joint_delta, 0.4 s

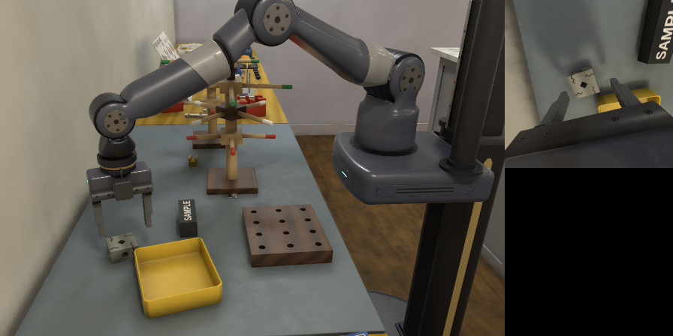R joints -22 72 40 0 68 -88, 653 240 865, 0 -1 -100, -94 -35 0, 77. Torso joints 550. Base. Camera 462 1009 1323, -7 -91 -40, -100 7 1

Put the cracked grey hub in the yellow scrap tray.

R500506504501489479500 B500500500
